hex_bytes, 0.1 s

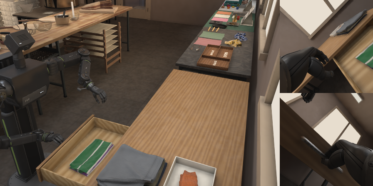R -482 1106 1255, 78 53 -34, 49 -85 -20, 0, tips 13 33 103, 17 41 105, 4 39 103, -10 44 101, -24 47 92. L -258 909 1466, 32 93 -19, -79 37 49, 31, tips 13 -18 104, 18 -61 106, 3 -61 105, -11 -62 102, -23 -64 92. Base. Camera 1836, 1 49 87, 100 -1 0

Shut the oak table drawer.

80283084A800800800FFF8008008008008008008008008008008008008008008008008008008008008009D1800800800800800800800800800800800800800800800800800800
